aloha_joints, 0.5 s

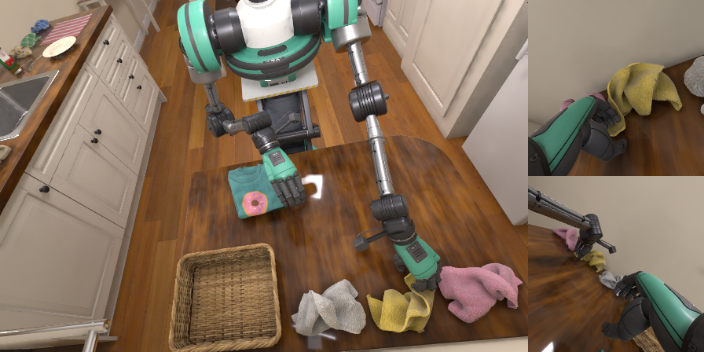R joints 16 7 -32 124 -5 -70 16, 492 -2 920, 36 12 -92, 87 31 38, 57, tips 15 11 125, 21 82 125, 4 83 125, -12 84 121, -28 85 109. L joints 55 7 -20 47 -9 -59 45, 719 248 797, 9 5 -100, -88 -47 -10, 31, tips 15 -24 124, 21 -70 125, 4 -70 125, -13 -70 121, -27 -72 109. Torso joints 252. Base. Camera 853 16 1556, -56 -13 -82, 7 98 -20
[0.953, 0.125, -0.345, 0.824, -0.161, -1.038, 0.781, 0.33, 0.015, -0.024, 0.124, 0.021, -0.070, 0.125, 0.004, -0.070, 0.125, -0.013, -0.070, 0.121, -0.027, -0.072, 0.109, 0.275, 0.126, -0.553, 2.160, -0.079, -1.222, 0.284, 0.59, 0.015, 0.011, 0.125, 0.021, 0.082, 0.125, 0.004, 0.083, 0.125, -0.012, 0.084, 0.121, -0.028, 0.085, 0.109, 0.252, 0.000, 0.000, 0.000]

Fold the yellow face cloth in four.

[0.943, 0.131, -0.352, 0.832, -0.175, -1.011, 0.789, 0.24, 0.016, -0.034, 0.122, 0.021, -0.064, 0.124, 0.004, -0.066, 0.125, -0.013, -0.064, 0.121, -0.027, -0.066, 0.110, 0.275, 0.126, -0.553, 2.160, -0.079, -1.223, 0.284, 0.60, 0.015, 0.011, 0.125, 0.021, 0.082, 0.125, 0.004, 0.083, 0.125, -0.012, 0.084, 0.121, -0.027, 0.086, 0.109, 0.252, 0.000, 0.000, 0.000]
